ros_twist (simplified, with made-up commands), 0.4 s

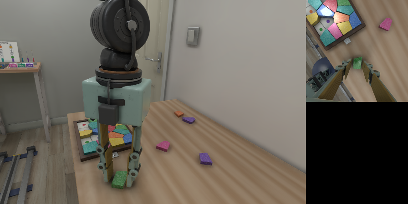R 570 37 31, 0 0 -100, 77 -64 0, 46. Camera 470 -276 356, 47 81 -37, 88 -48 7

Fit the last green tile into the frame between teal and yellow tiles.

twist: {linear: {x: 0.000, y: 0.000, z: 0.004}, angular: {x: 0.00, y: 0.00, z: 0.00}}
gripper: {position: 0.030}
